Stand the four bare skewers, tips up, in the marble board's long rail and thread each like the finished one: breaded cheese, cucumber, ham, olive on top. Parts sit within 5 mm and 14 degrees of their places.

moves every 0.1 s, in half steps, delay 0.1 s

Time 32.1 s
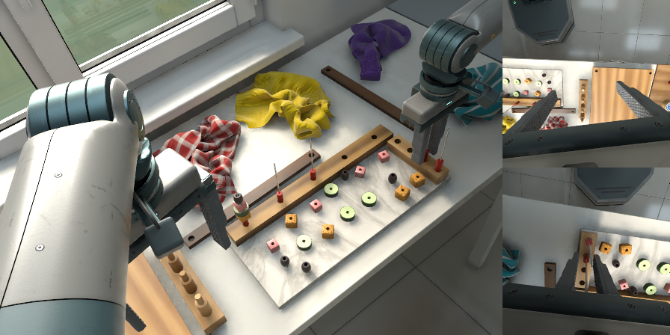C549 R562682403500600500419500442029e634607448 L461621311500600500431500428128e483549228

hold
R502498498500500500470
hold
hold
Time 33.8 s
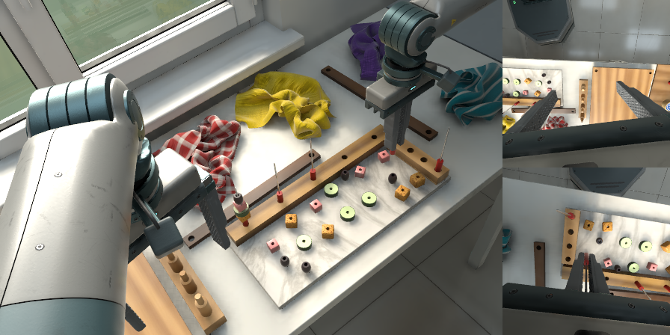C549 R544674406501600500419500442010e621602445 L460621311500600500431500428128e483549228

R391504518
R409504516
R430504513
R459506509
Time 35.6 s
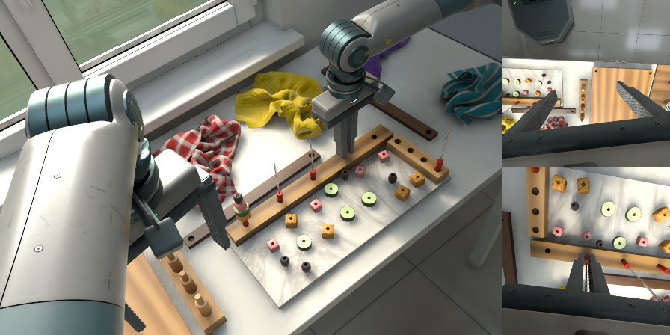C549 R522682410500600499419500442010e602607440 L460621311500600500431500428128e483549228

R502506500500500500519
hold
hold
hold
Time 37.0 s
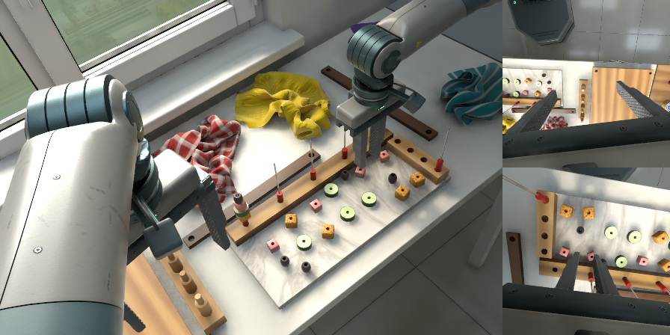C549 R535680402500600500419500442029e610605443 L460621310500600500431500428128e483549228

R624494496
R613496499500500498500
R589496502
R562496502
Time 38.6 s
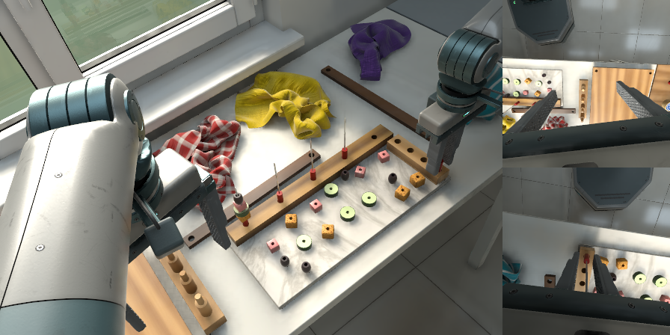C549 R568683396500600500419500441029e634606447 L461621311500600500431500428128e483549228

hold
R502500498500500500470
hold
hold
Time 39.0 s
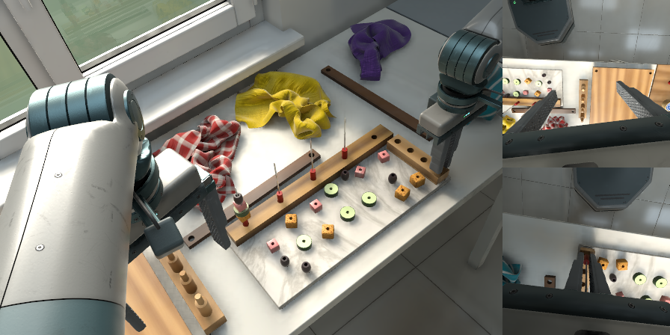C549 R568683396500600500419500442011e634606447 L461621311500600500431500428128e483549228

hold
R500492498
R500482498
R500468498
R502454498
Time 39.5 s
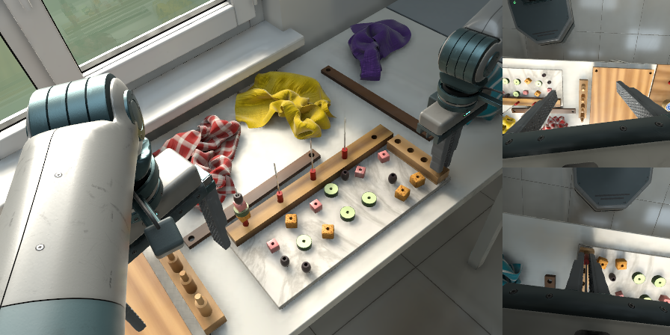C549 R568681396500600500419500441010e634606447 L461621311500600500431500428128e483549228

R493452509
R479462523
R458476543e490492499
R439490561e480500499
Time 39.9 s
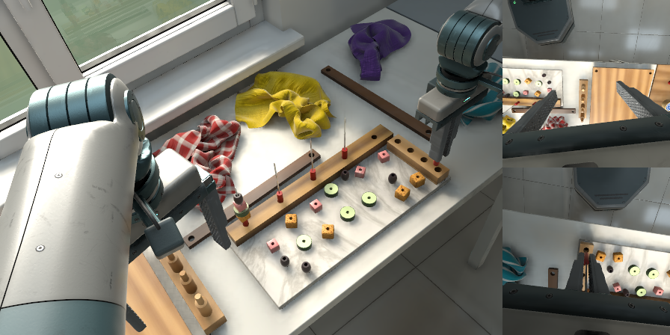C549 R565674399500600500419500441010e634602447 L461621311500600500431500428128e483549228

R426496573e470502498
R419502580e462504497
R419502580
R421504578
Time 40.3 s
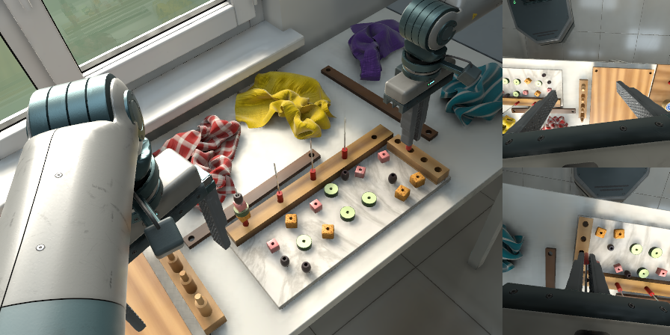C549 R553674410501600499419500441010e630602446 L460621311500600500431500428128e483549228

R430504569
R444504557
R462504539
R481506522
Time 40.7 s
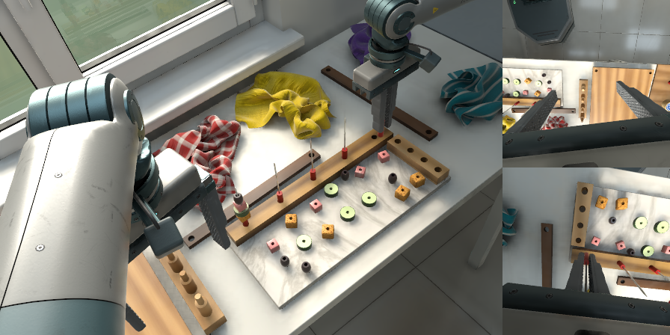C549 R542675421501600500419500441010e623604446 L460621311500600500431500428128e483549228

R493506507
hold
hold
hold
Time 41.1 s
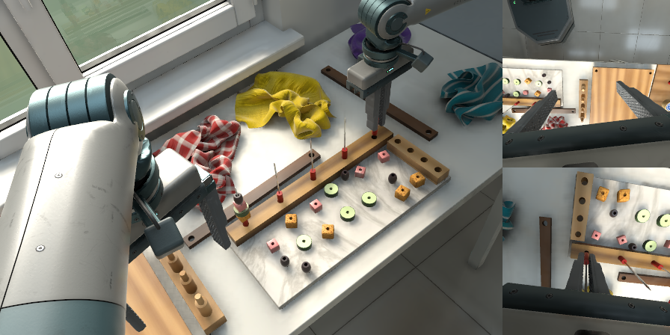C549 R540676423500600500419500441010e622605446 L461621311500600500431500428128e483549228

R502504498
R502510498498500500500
R502516498
R502520500
R502524500
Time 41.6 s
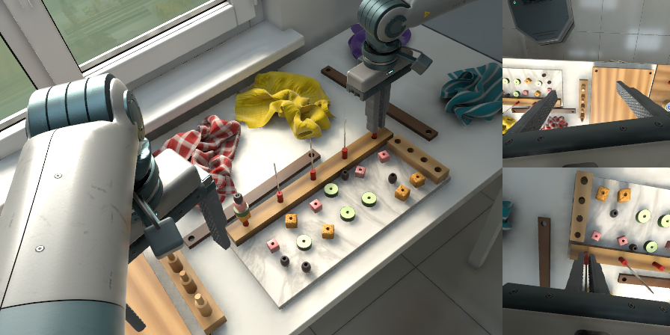C549 R540678423501600499419500441010e622606446 L461621311500600500431500428128e483549228

R502526500
R502524498
R502520498
R502514498
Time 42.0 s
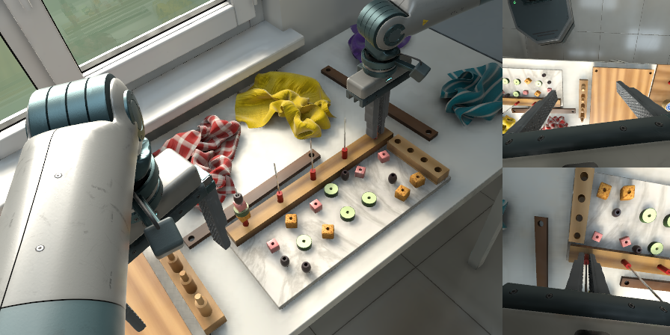C549 R540683423501600499419500441010e621609446 L461621311500600500431500428128e483549228

R500508500500500502521
hold
hold
R502498498
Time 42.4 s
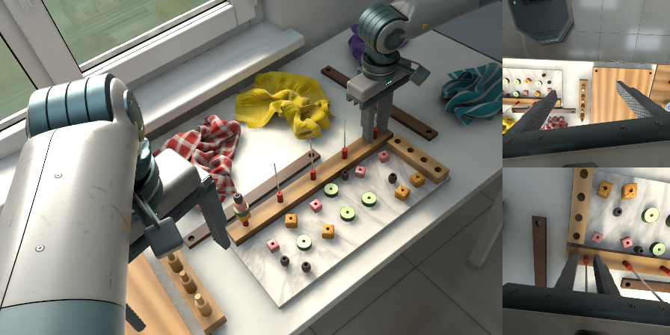C549 R540684423500600499419499442031e622610446 L461621311500600500431500428128e483549228

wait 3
R510492489
R518488474e500486498
R527484445500496500500
R531484415502490500500
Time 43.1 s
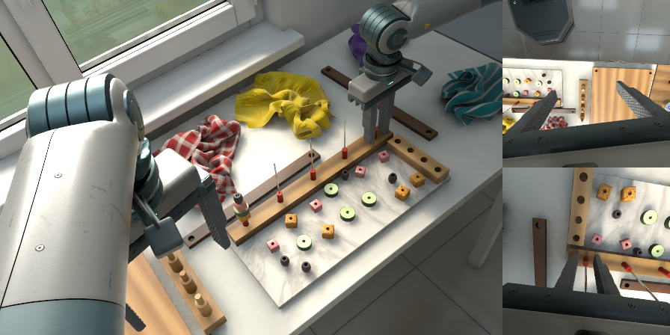C549 R541683421500600499419499441031e622609446 L460621311500600500431500428128e483549228

R531488389502482500500
R525490372500478500500
R522494368500476498500
R519498373500478498500e436488483
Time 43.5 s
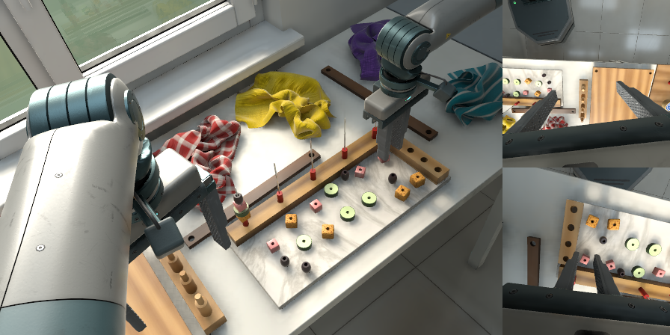C549 R546681405499600500424500435031e620606446 L461621311500600500431500428128e483549228

R515500399500482500500e446492485
R511500429498488500500e459492487
R507498461e475498491
hold
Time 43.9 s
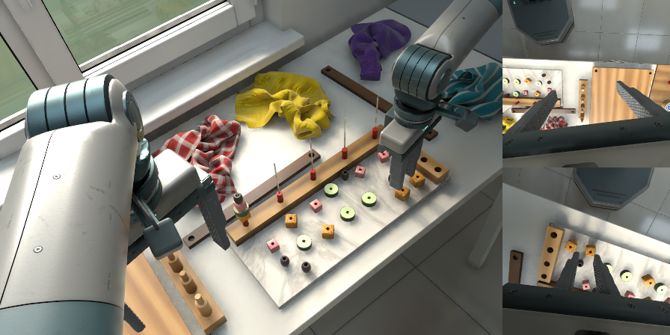C549 R548681387500600501432501427031e611604443 L460621310500600500431500428128e483549228

hold
R502500498
hold
hold
hold
